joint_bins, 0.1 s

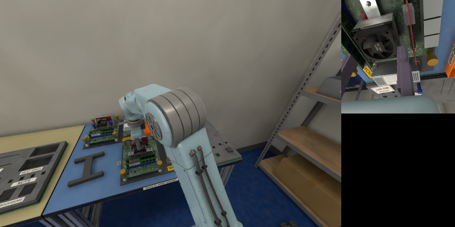R joints -33 22 -14 94 -15 76 86, 518 190 94, 0 0 -100, 100 -1 0, 63. Torso joints 387. Camera 26 160 528, 82 -23 -53, -28 -96 0

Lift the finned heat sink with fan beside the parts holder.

128 129 128 129 129 126 129 224 128
